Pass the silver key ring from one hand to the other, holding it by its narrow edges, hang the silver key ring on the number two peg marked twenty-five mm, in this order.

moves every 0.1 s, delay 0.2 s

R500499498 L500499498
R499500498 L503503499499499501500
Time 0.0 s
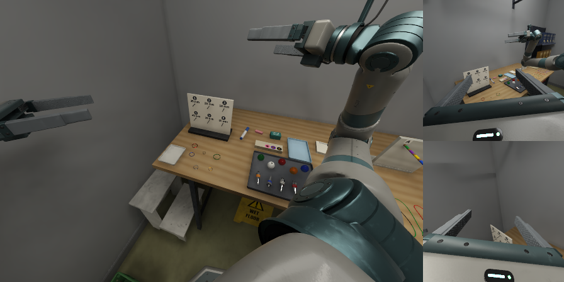C541 R538513378441507580578531555128e618580342 L421542336583507555555489417128e364602244

R497502499499499499500 L508508501498498502500
R493507500499498499500 L517520505497496504500
R489512502498497498500 L528533509495493506500
R486517503497496497500 L537544512492491508500
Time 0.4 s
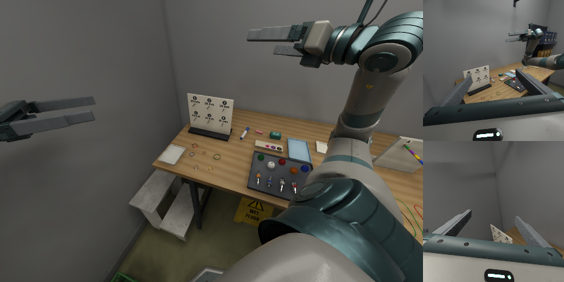C541 R537514378440508580577531555128e618580342 L423545337582510556557488419128e364602244

R485519504496496497500 L542550513491490510500
R484520504496496496500 L543552513491489510500
R484520503496496496484 L543553514491489510483e512509511
R484520503496496496500 L543553514490489510500e517510517
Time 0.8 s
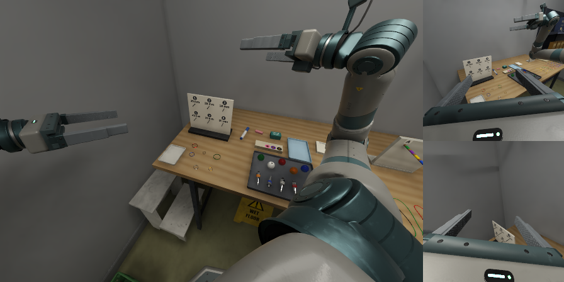C541 R532520380437513577576531557128e617583343 L436560342574523563567487427128e365605243

R484520503496495497470 L542553514490489510475
R484521504496495497500 L542554514490489511500
R484521504496495497484 L541555514490489511484
R483520503496496496500 L539555515490489511500
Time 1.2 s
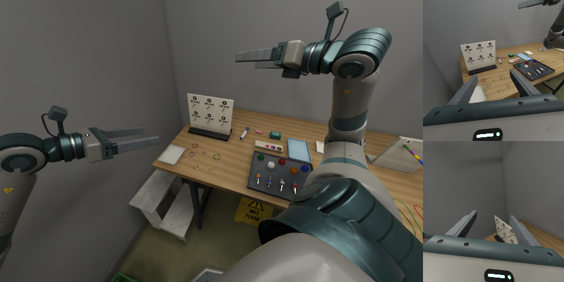C541 R527527382434519572574530560096e616585342 L451579347562539568577488437094e371609249

R483519503496496496484 L538555515490489511484
R483520503496496496500 L537556515491489511500
R484520503496495497484 L536557515491489511483
R485520503496495497500 L534558515491488510500
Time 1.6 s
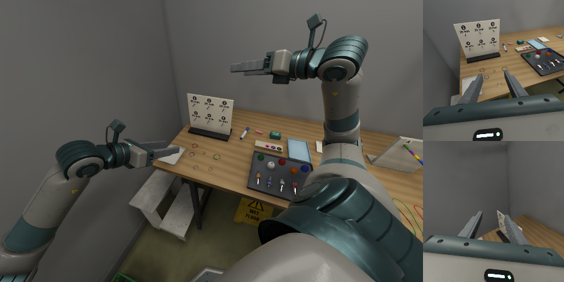C541 R521535384431526568573530562064e616586342 L464598353547554570585492449062e383613259

R484520503496495497500 L532558516490488510500
R485519503496496497500 L528556516491490509500
R486517503496496497500e502498499 L523552515493492508500
R489513502497497498500 L516543512495494506500
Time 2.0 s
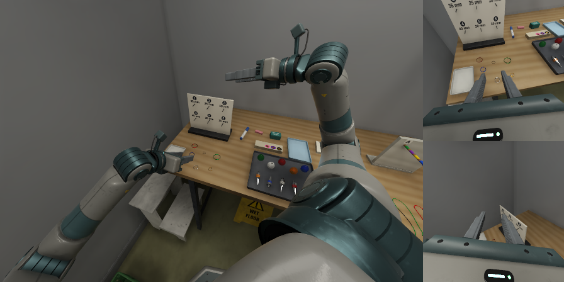C541 R516542385429532563570530564048e615587342 L475618359531566568592497461045e397618267

R491509500498498498500 L509531508
R495504499 L504517505
R497501498 L501507502
hold
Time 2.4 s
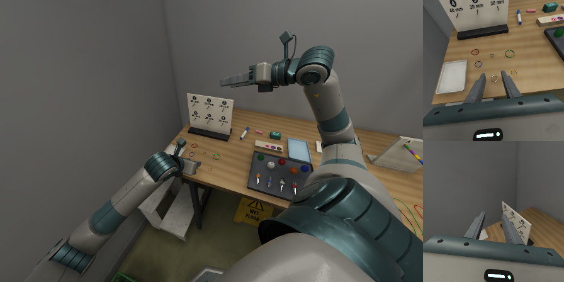C541 R513546386428535560569531565048e615586342 L479630363524571567594500466045e404621269

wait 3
L500499498
R500498498 L500498498
R500497497 L500498497
hold
hold
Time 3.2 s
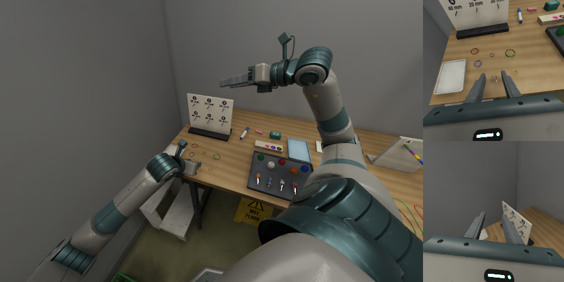C541 R513546386428535560569531565048e615586342 L479631363524570567594500466045e405622269

hold
R499499498
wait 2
L500501500
L500504502
L501509504
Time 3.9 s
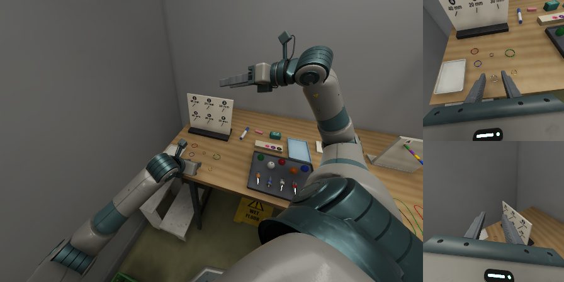C541 R512546386428535560569531565048e615586342 L479631362524570567594500466045e404622269

L501512506
L501515506
L501515506
L501514505
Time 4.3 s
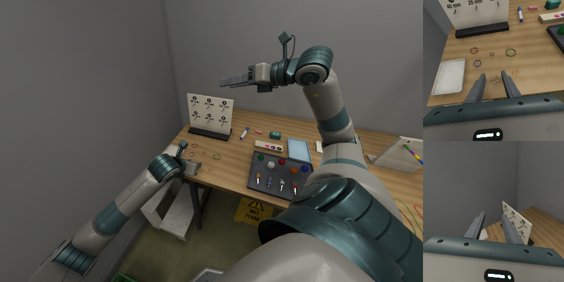C541 R512546386428535560569531565048e615586342 L479634364524571567594500466045e405623268

L500512503
L500509502
L500506500
hold
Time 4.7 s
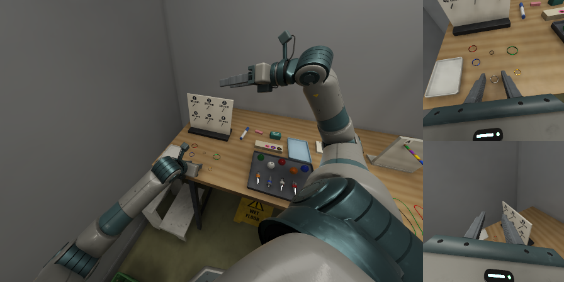C541 R512546386428535560569531565048e615586342 L480639366524570567594500466045e406624267

hold
L500502499
L500502499500500500460
L500502499500500500460
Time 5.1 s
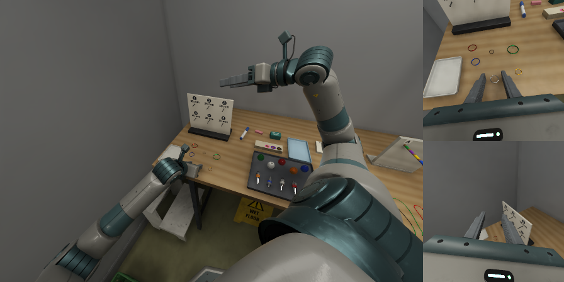C541 R512546386428535560569531565048e615586342 L480640367524570567594500466045e406625267

L500502499500500500460
L500502499499500500490
L500502499499500500490
L500502499499500500490
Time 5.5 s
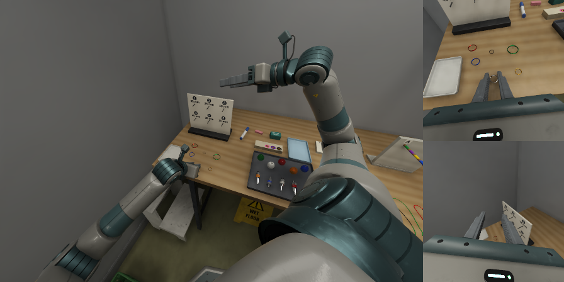C541 R512546386428535560569531565048e615586342 L480640367524570567594500466023e406625267

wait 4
R498500502500499500500 L500494499
R496502507499499499500 L500487500
R492505516498498499500 L500478501496501495500
R489507523498498498500 L501472501491501490500
R485511528498498498500 L500469501487501486500
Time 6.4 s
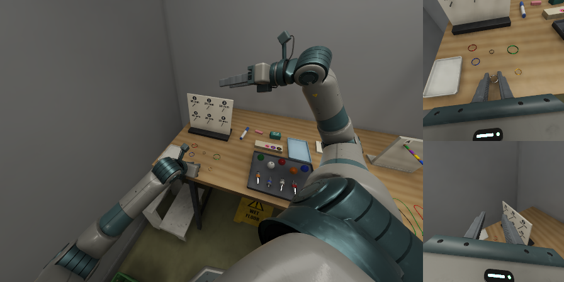C541 R512546388428536559569531566048e615585342 L480638367524571567594499466024e406623269

R483513530498498498500 L501469501485502484500
R481517528498498498500 L501469502484502483500
R479520523498497498500 L501469503484502482500
R478524512498497498500 L500469504484501482500
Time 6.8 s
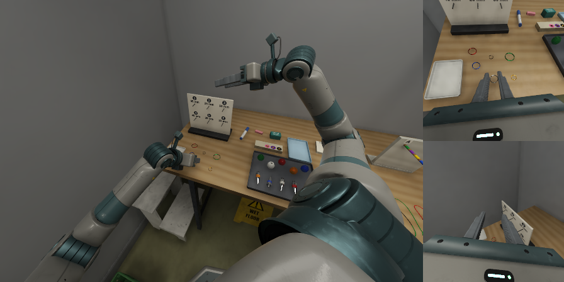C541 R507550397427540556568531566048e615582345 L480629367537575556592480466024e406617274

R477527500498497498500 L500469504484501483500
R480526486498498498500 L499469505485501483500
R484524475498498498500 L500468506485502483500
R489520466498497498500 L499469506485501482500
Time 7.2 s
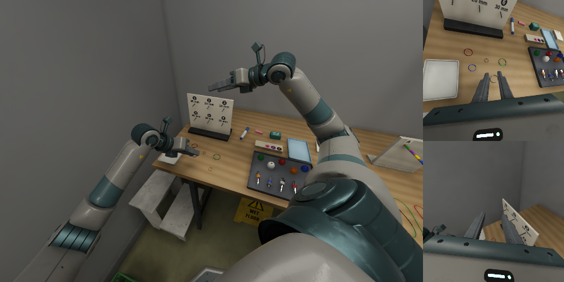C541 R500559402426543552566531568048e611584347 L480619369553575540585456471023e407610279

R491519462498497498500 L499468506484501482500
R492517461497497498500 L499468507484501482500
R491517462497497498500 L498468508484501483500
R490518462497497498500 L498468508485502483500
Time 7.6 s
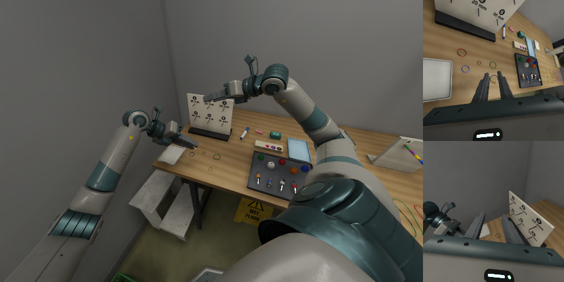C541 R496566391426546549565531569048e611587345 L480608372568568526573435480023e409603285

R489519463497497498500 L497468508485501483500
R487521465497497498500 L498468508485501483500
R487517472498497498500 L498469508485501483500e508469517
R491511483 L498478506490501488500e505475513
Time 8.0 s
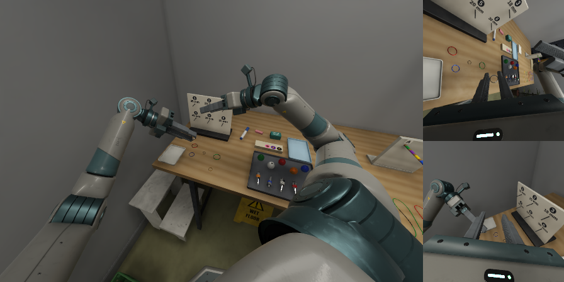C541 R492573379426549546564532570048e611590345 L479598375581557513558419492023e413595290

Le501485507
hold
L500498498
hold
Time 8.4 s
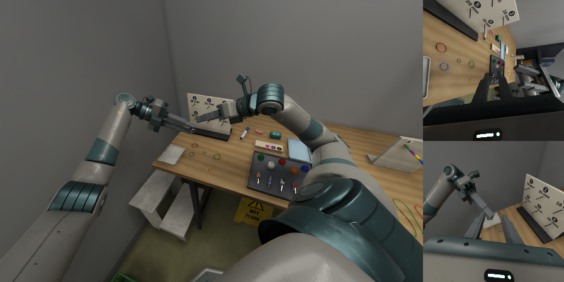C541 R490577374425551543563532571048e609591345 L479591377588547506546411502023e414589293

hold
R497503499
R493507500501499501500 L500499498499500500500
R488514500502499502500
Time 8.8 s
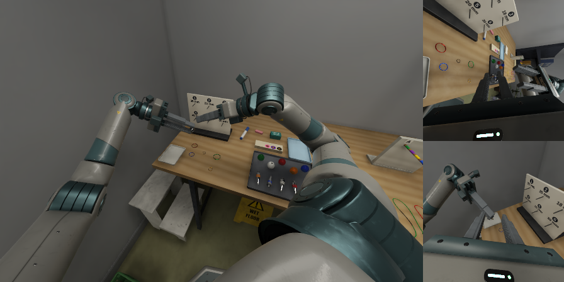C541 R490577374425551543563532571048e609591345 L479591377588547506547411502023e413589293

R485518501503499503500
R483521500503499504500
R483522500503499504500
R483522499503499504500
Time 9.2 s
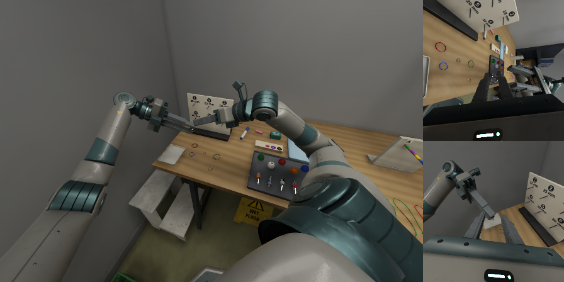C541 R485582375423547543561532572048e606599344 L479591377588547506547412502023e414589293

R484521498503500503500
R486518497503500503500
R488514497503500503500
R491510498
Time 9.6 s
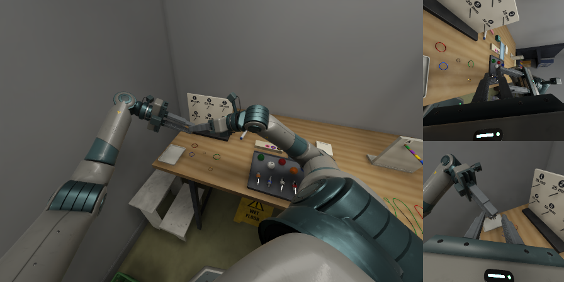C541 R480590375421543544559533574048e602609340 L479591377588547506547412502023e414589293

R494507499
hold
hold
hold
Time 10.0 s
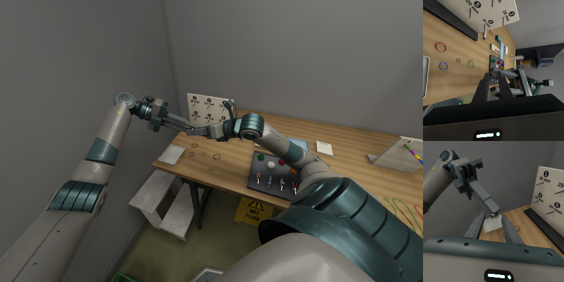C541 R477593375420541545558532574048e600614338 L479591377588547506547412502023e414589293

R500499498501500500460
R500499498501500500460
R499499498500500500466
R499499499500500500500
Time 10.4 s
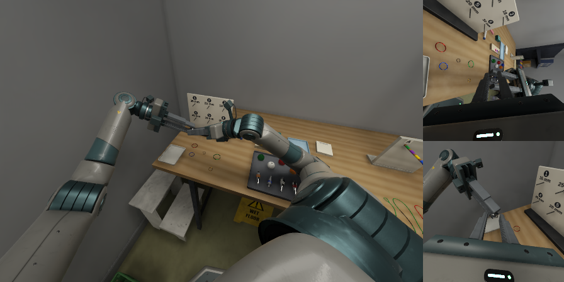C541 R477593375420540545558532575024e600614337 L479591377588547506547412502024e414589293

hold
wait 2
R500499498
hold
hold
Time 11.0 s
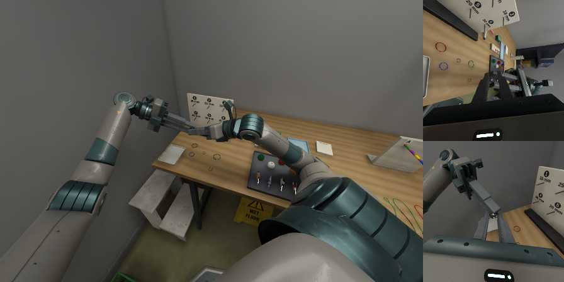C541 R477593375420540545558532575024e600614337 L479591377588547506547412502023e414589293

L500498498500500500536
hold
hold
hold
L497498498
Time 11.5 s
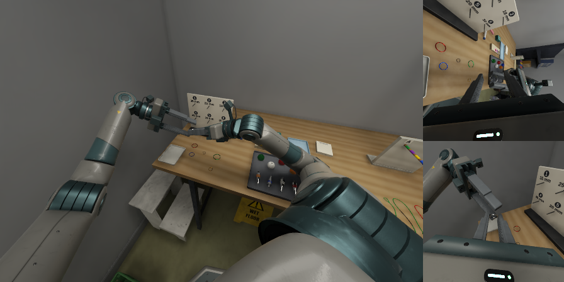C541 R477593375420540545558532575024e600614337 L479591377588547506547412502059e414589293

L491495498
R502497499 L481490497501501500500
R507494500500501500500 L469485496502501501500
R510494506499505498500e505490505 L460483495505503503500
R511495515498511496500 L457483495509506506500
